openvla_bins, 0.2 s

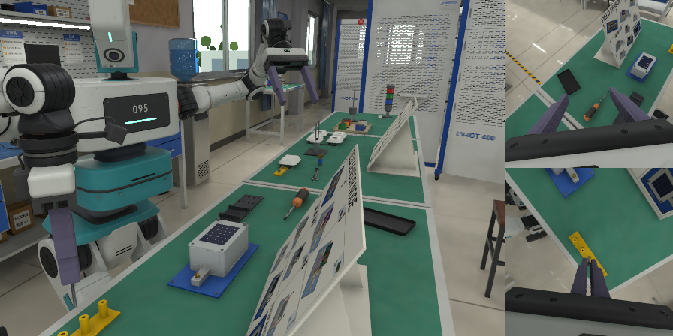R -263 150 530, 0 96 29, 43 26 -87, 8. L 132 -196 1045, 26 90 -34, -91 11 -39, 94. Base. Camera 427, 1 -96 -29

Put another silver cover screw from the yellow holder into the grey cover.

151 111 144 128 51 105 0 128 128 128 128 128 128 188 128 128 128
